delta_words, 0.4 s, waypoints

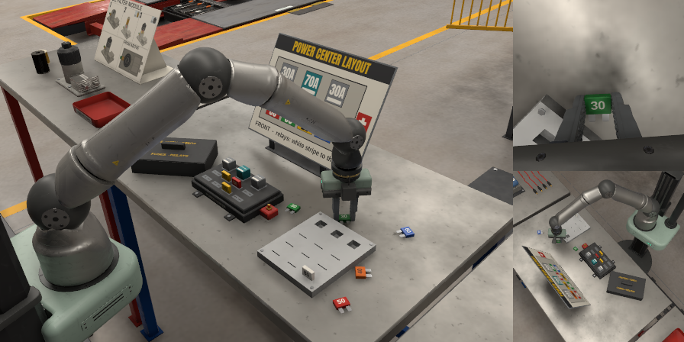R 175 755 953, 1 100 0, 100 -1 3, 29. Base. Camera 767, -3 54 84, 100 5 0

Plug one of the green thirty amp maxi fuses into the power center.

R right 1 up 5 tipaway 0 close 28 B500500500
